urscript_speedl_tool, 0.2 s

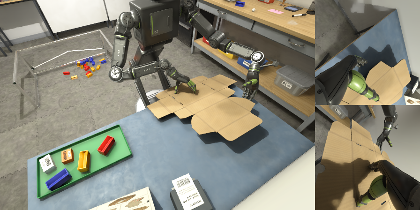R 146 741 777, 13 92 -36, 98 -17 -7, 96, tips 14 -13 123, 21 106 124, 4 106 125, -13 107 122, -28 104 102. L 475 675 671, -71 20 -68, -45 -87 21, 96, tips 15 12 123, 21 -106 124, 4 -106 126, -13 -107 121, -28 -105 102. Base. Camera 760, -3 74 67, 100 4 0

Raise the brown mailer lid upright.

speedl(in_tool([-0.001, 0.001, -0.001, 0.00, 0.00, 0.00]), a=5) # right
rq_move(0) # right
set_thumb([0.000, 0.000, 0.000]) # right
set_index([0.000, 0.000, 0.000]) # right
set_middle([0.000, 0.000, 0.000]) # right
set_ring([0.000, 0.000, 0.000]) # right
set_little([0.000, 0.000, 0.000]) # right
speedl(in_tool([-0.021, 0.030, 0.129, 0.00, 0.00, 0.00]), a=5) # left
rq_move(0) # left
set_thumb([0.000, 0.000, 0.000]) # left
set_index([0.000, 0.000, 0.000]) # left
set_middle([0.000, 0.000, 0.000]) # left
set_ring([0.000, 0.000, 0.000]) # left
set_little([0.000, 0.000, 0.000]) # left
set_base([0.000, 0.000, 0.00])
